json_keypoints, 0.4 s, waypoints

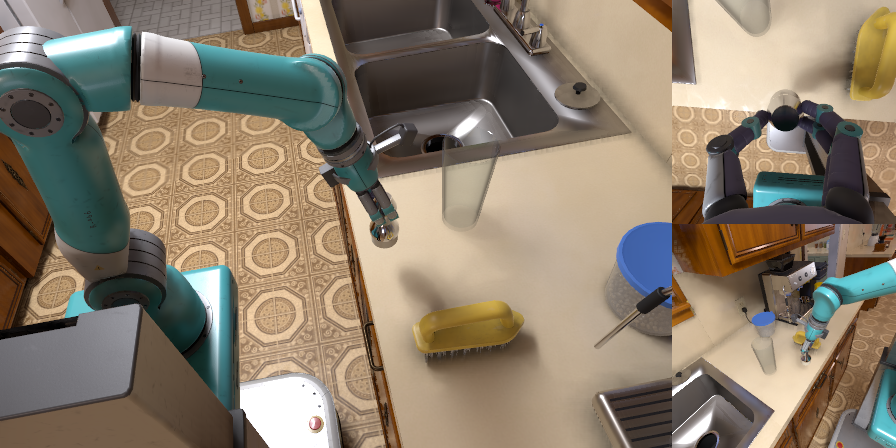R 97 -372 159, 4 -33 -94, -99 -12 0, 30, tips 0 -22 122, 10 23 123, -10 21 123. Camera -362 -289 678, 64 -2 -77, -15 -98 -10
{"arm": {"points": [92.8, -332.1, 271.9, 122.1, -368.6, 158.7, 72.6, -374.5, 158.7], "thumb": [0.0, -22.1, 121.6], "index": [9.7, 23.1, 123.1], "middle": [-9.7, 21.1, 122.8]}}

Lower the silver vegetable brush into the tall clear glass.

{"arm": {"points": [108.0, -364.4, 356.7, 132.4, -405.6, 245.3, 98.0, -411.1, 245.3], "thumb": [0.0, -2.1, 114.6], "index": [9.7, 6.1, 118.2], "middle": [-9.7, 6.1, 118.8]}}
